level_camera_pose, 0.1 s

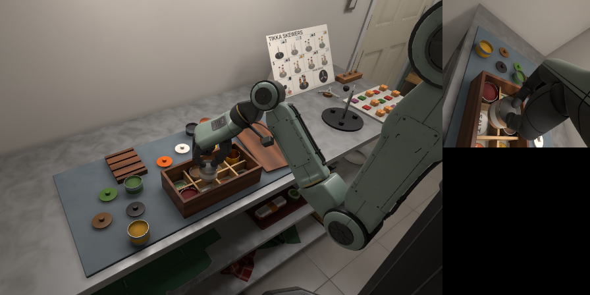R -8 559 606, -8 98 16, -98 -5 -17, 2, tips 21 41 146, 22 72 147, 8 52 87, -13 49 78. Base. Camera 704, 3 64 77, 100 -5 0
R498640402492598516402495483002t500500500i500500500m500500500r500500500 B500500500

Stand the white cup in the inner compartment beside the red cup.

R498641402493598516402495483020t499488502i498512503
